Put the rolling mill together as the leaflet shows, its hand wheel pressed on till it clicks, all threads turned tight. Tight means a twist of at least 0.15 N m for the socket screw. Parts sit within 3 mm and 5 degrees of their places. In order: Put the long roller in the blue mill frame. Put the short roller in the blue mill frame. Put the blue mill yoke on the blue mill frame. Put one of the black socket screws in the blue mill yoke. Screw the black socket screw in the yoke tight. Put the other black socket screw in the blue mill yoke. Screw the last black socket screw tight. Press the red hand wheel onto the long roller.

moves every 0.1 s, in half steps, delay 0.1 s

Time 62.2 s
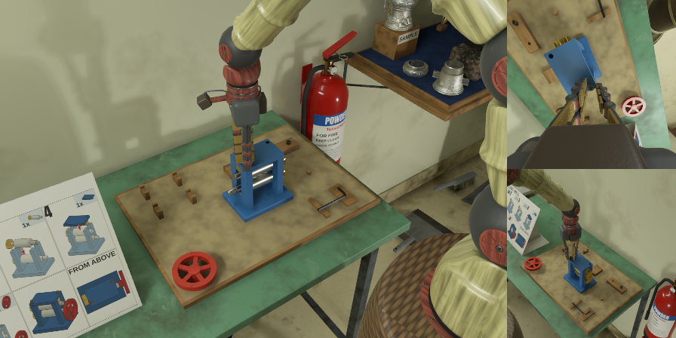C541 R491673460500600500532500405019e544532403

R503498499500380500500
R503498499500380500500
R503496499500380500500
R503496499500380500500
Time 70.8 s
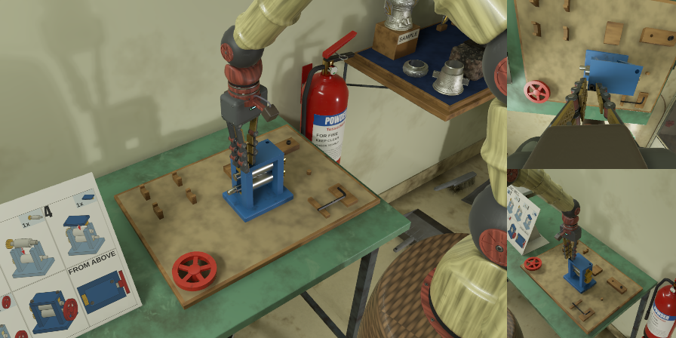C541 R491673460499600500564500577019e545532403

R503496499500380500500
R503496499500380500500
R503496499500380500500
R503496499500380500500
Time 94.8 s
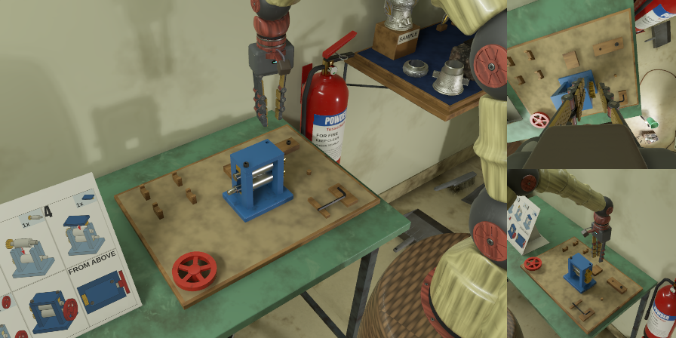C541 R507664494499600500590501544030e552535417

R532526563503412499500
R532532563502412501500
R531538565502412501500
R531556565503412499500
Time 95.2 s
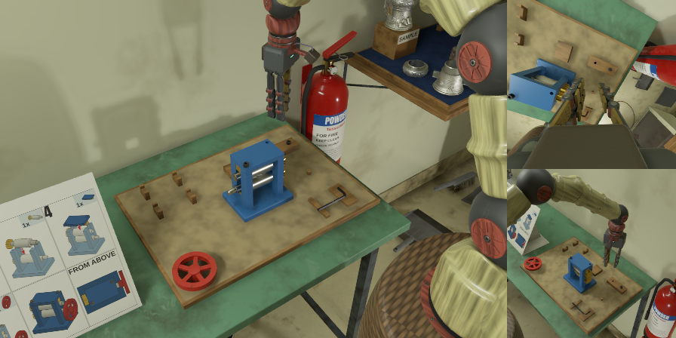C541 R513671508499600499544501590030e553543427

R530572562503414499500
R526586548503430499500
R517590535502448501500
R509574516502470501500
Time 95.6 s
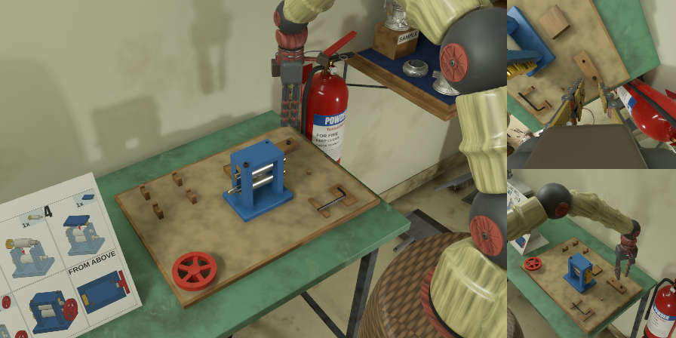C541 R519688521500600499489501599030e553556439

R503550504503488499500
R499522497
R500504496
R499496497502500501500
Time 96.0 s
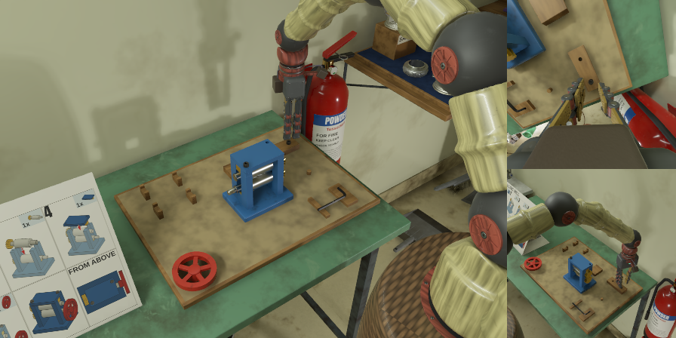C541 R520697523500600500479500598030e552564444

hold
hold
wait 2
R498496495
R497494494
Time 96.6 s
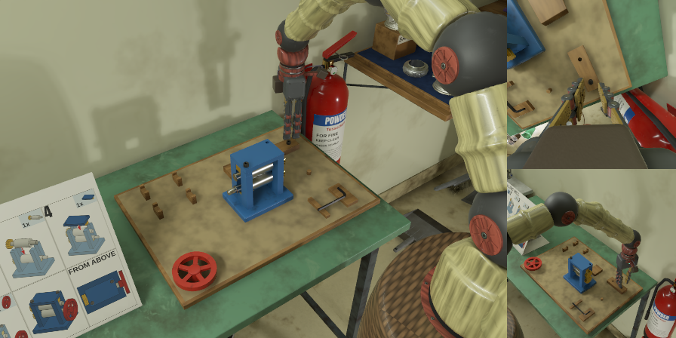C541 R520698523500600500479500598030e552564444

hold
hold
hold
R502512496
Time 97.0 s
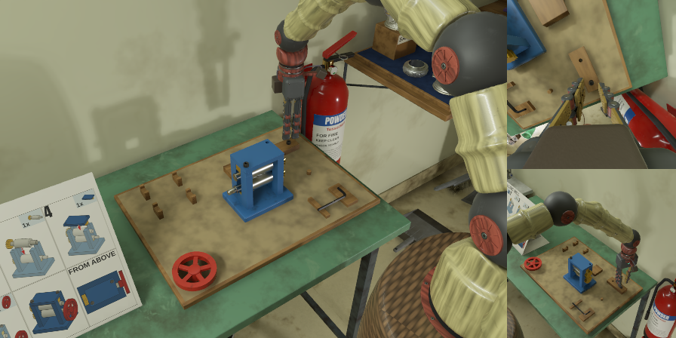C541 R519697522500600500479500598030e552564444

R504528497
R502530496
R501520498
R499512497
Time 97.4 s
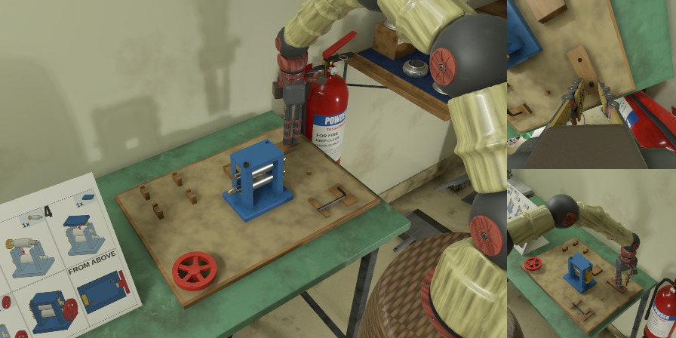C541 R520703522500600500479500598030e552568446

R500512496
hold
hold
hold
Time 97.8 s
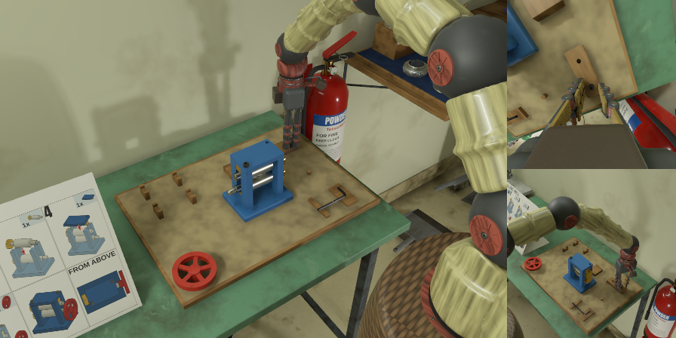C541 R520705522500600500479500598030e551569446

R502496496500500500470
hold
hold
R499498497
hold
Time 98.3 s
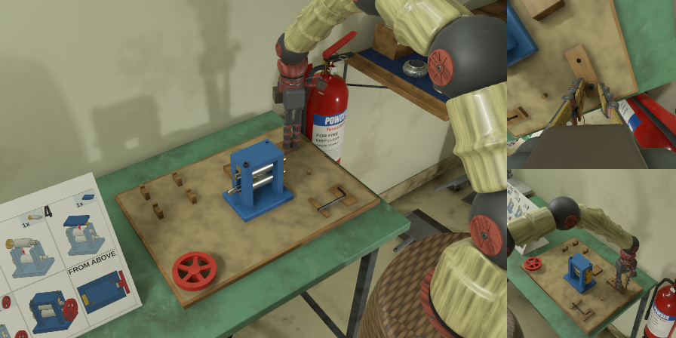C541 R520705522500600500479500598026e552569446

hold
hold
hold
hold
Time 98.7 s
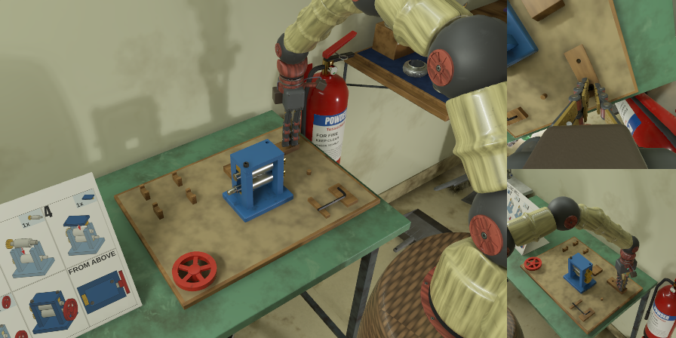C541 R520706522500600500479500598011e551569446

hold
hold
hold
R499474497
R500448496501498498500
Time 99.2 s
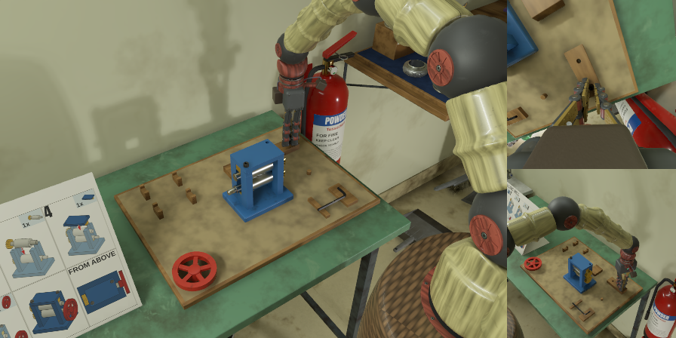C541 R520706522500600500479500598010e551569446

R496420486501486498500
R490404472500470500500
R483398456500450500500
R477402442498432499500
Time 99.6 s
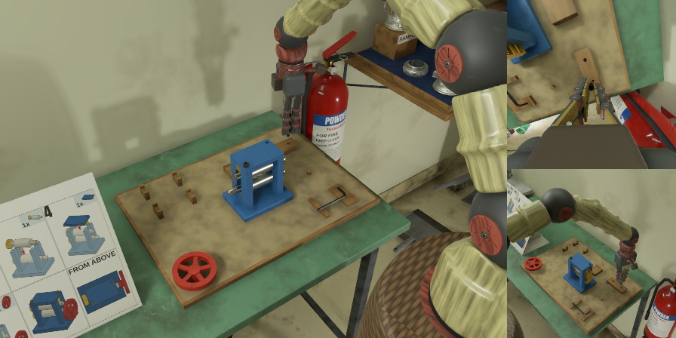C541 R518688519500600501464499593010e553555437

R475414434498420499500
R472426430498416499500
R472436430498416499500
R472444430498416499500
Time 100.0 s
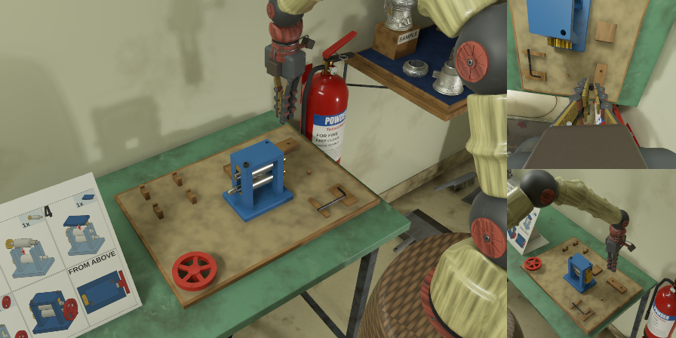C541 R514673507500600501423499564010e553544428

R475454429498416499500
R475462429498416499500
R475472434498420499500
R477484442498428499500
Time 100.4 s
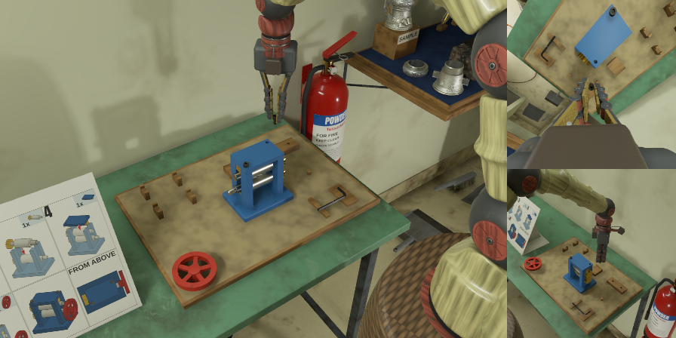C541 R508663492500600501400500507010e553535416

R485504457498448499500
R491516475497468501500
R498514487499484502500
hold
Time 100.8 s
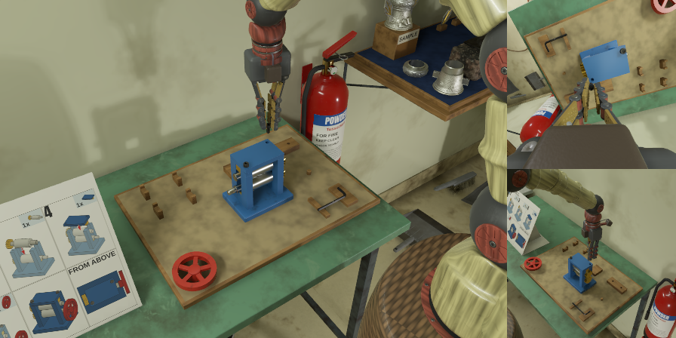C541 R504663482500600500406501467010e552533411

hold
hold
hold
R500498500
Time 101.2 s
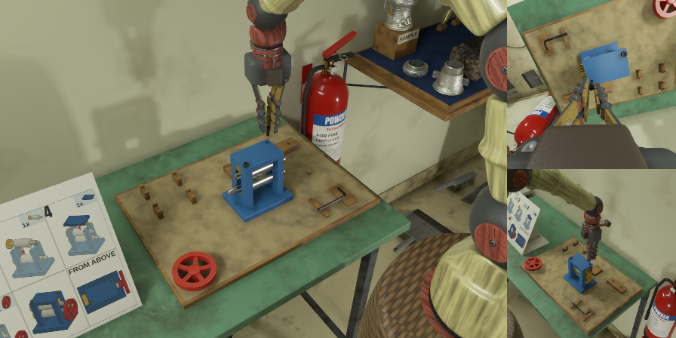C541 R504664482500600500406500465010e552532411

R502500501
R502500501
hold
hold
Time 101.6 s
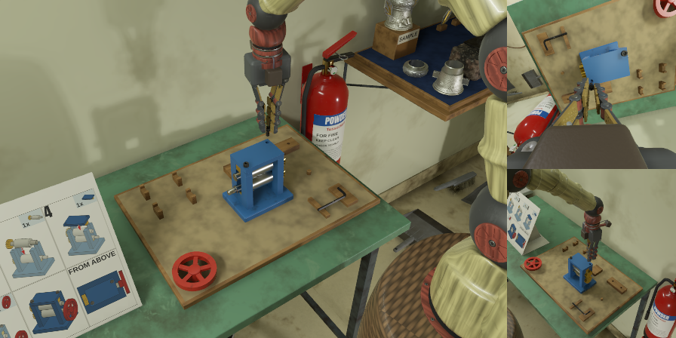C541 R504664482500600500406500465010e552533411

hold
R503500499
R501504498
R501508498
R501508498
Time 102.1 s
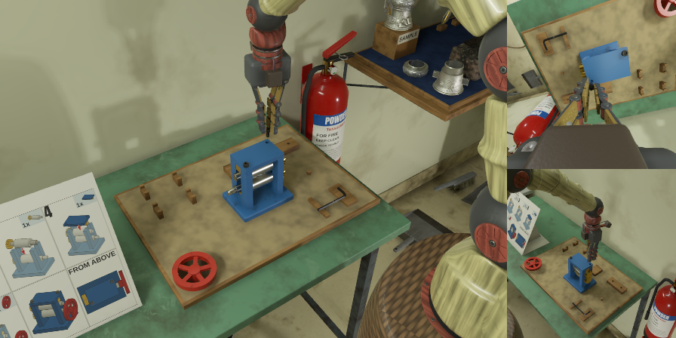C541 R504665482500600500406500465010e551533412

R501508498
R501508498
R502508496
R503508499
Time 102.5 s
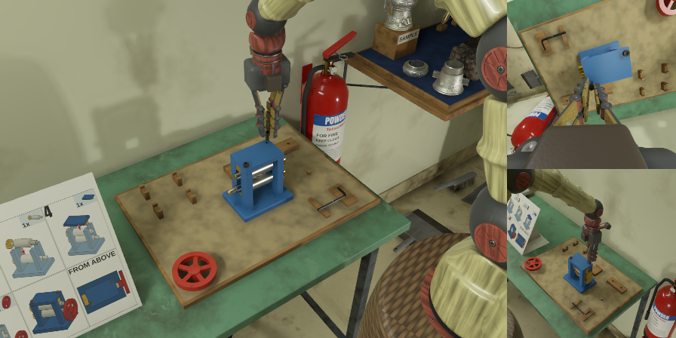C541 R504668482500600500406500465010e551534413

R503508499
R503508499
R501508498
R501508498
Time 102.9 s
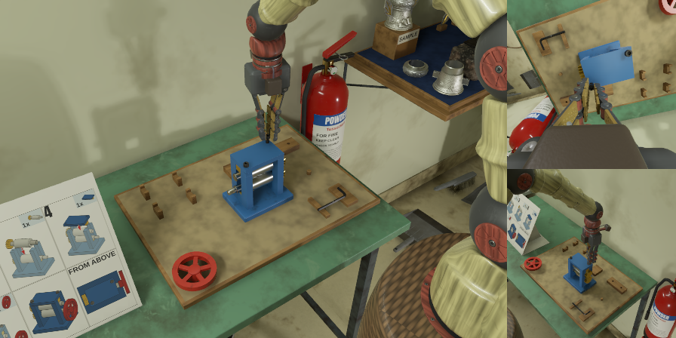C541 R504671482500600500406500465010e550535413

R501508498
R504508497
R501496498
hold
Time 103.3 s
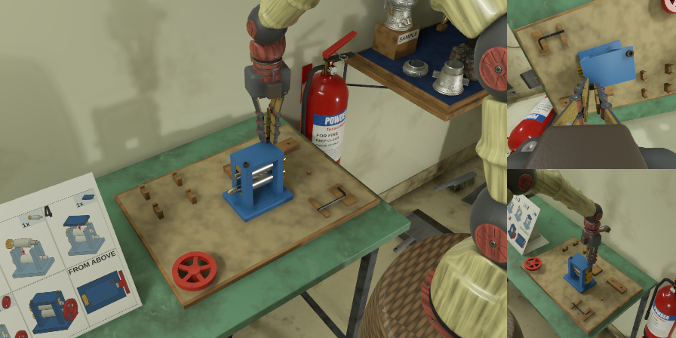C541 R504672482500600501406500465010e550536414

hold
hold
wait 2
R501496498500550500500
R501496498500600500500
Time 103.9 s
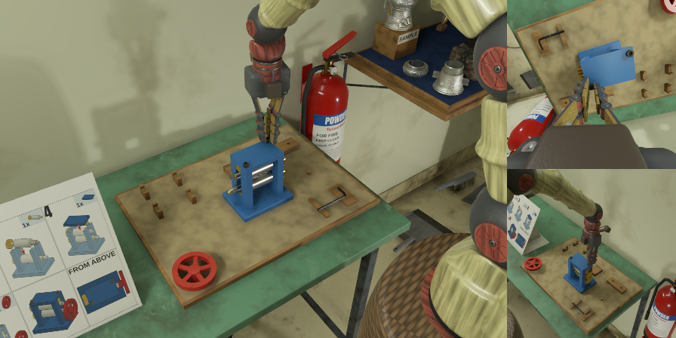C541 R504672482500600500402500478010e550536414

R501496498500618500500
R501496498500620500500
R498496499500620500500
R498496499500620500500
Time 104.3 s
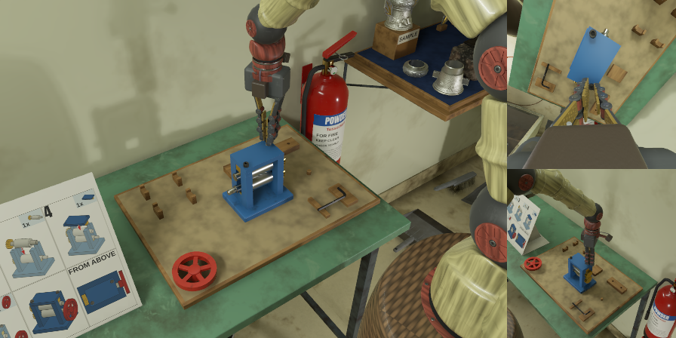C541 R504672482500600500415500553010e550536414

R498496499501620503500
R497496501501622503500
R497498501500622500500
R496498503500620500500
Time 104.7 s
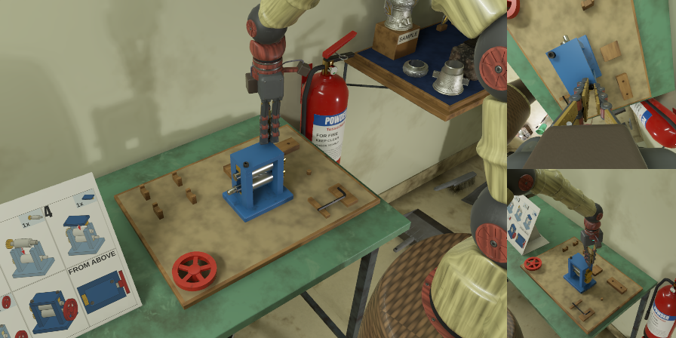C541 R504672482501600500488500599010e549536414

R496498503502620501500
R498498504503620504500
R498498504504620502500
R498498504502622501500
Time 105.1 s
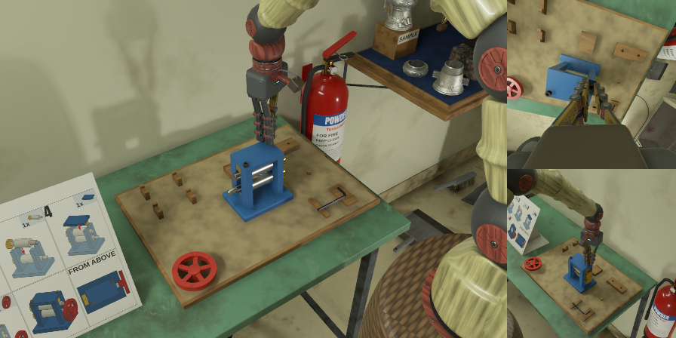C541 R504672482501600499570500572010e549537415

R500498504502622501500
R500498504504620502500
R500498504504620502500
R502498505504622502500
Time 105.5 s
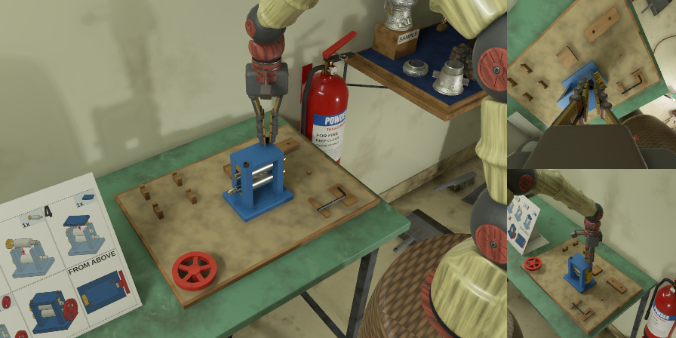C541 R504672482501600499599499490010e549537415

R502498505502622501500
R503498504502620501500
R503498504502620501500
R503498504503620499500
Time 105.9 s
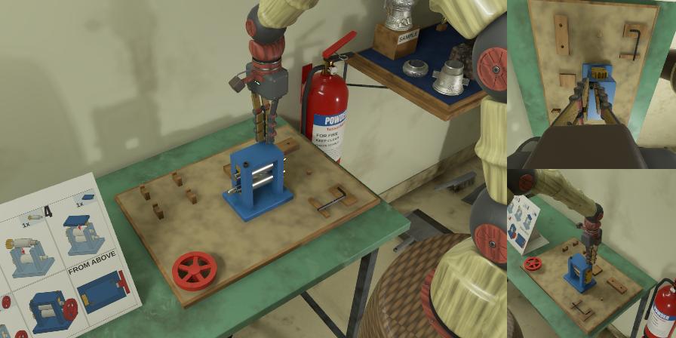C541 R504672482500600499554499416010e549537415

R504498502503620499500
R504498502503622499500
R504498502502622501500
R504498500502612501500
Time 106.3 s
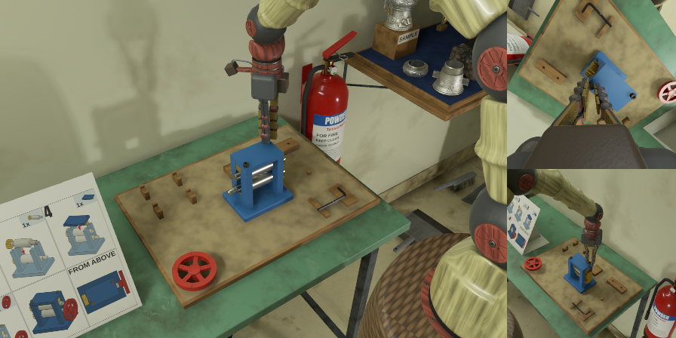C541 R503672482500600499468499405010e549536415

R504498500501570498500
R503498499501526498500
hold
hold
